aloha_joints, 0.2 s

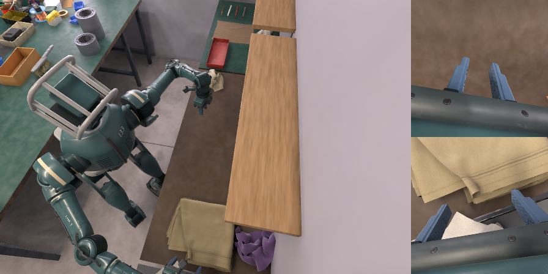R joints 78 18 -68 34 -77 87 82, 626 -133 870, -7 56 -83, 94 32 14, 99. L joints 110 109 -83 127 102 -115 34, 234 453 1000, 0 0 -100, -23 97 0, 34. Torso joints 327. Base. Camera 710 -117 1929, -33 41 -85, 78 63 0
[1.925, 1.895, -1.440, 2.212, 1.774, -2.010, 0.592, 0.31, 1.359, 0.308, -1.184, 0.600, -1.353, 1.512, 1.431, 0.90, 0.327, 0.000, 0.000, 0.000]

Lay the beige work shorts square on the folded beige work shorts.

[1.925, 1.895, -1.440, 2.212, 1.773, -2.009, 0.592, 0.31, 1.377, 0.309, -1.223, 0.663, -1.397, 1.507, 1.474, 0.53, 0.327, 0.000, 0.000, 0.000]
